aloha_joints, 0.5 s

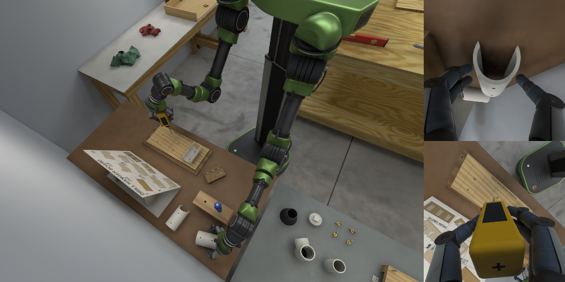R joints -13 28 114 -23 -107 -158, 587 -149 1094, -1 0 -100, -92 39 1, 35, tips 0 -25 144, 12 27 146, -12 27 146. L joints 28 29 66 21 -47 -160, 716 431 879, 38 -42 -82, 74 67 0, 76, tips 0 47 145, 12 -46 147, -12 -46 147. Torso joints 642. Base. Camera 660 562 1907, -21 -47 -86, -82 56 -11
[0.480, 0.499, 1.156, 0.366, -0.823, -2.791, 0.60, 0.000, 0.047, 0.145, 0.012, -0.046, 0.147, -0.012, -0.046, 0.147, -0.221, 0.494, 1.989, -0.401, -1.868, -2.761, 0.28, 0.000, -0.025, 0.144, 0.012, 0.027, 0.146, -0.012, 0.027, 0.146, 0.642, 0.000, 0.000, 0.000]

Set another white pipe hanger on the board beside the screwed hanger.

[0.476, 0.500, 1.137, 0.367, -0.804, -2.793, 0.47, 0.000, 0.037, 0.145, 0.012, -0.036, 0.147, -0.012, -0.036, 0.147, -0.221, 0.495, 1.990, -0.402, -1.870, -2.762, 0.16, 0.000, 0.007, 0.130, 0.012, -0.002, 0.136, -0.012, -0.001, 0.136, 0.642, 0.000, 0.000, 0.000]
